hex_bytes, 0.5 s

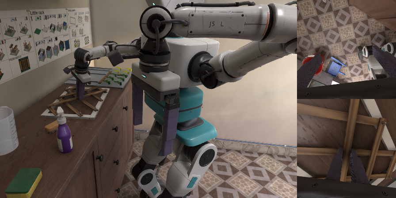R -372 494 1073, -20 96 21, -66 -29 69, 18. L 16 292 429, 0 100 0, -50 0 87, 128. Base. Camera 529, 2 42 91, 100 -4 0

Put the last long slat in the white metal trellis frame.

8007FE8017FA7FE7FEBEB800800800800800800000800800800
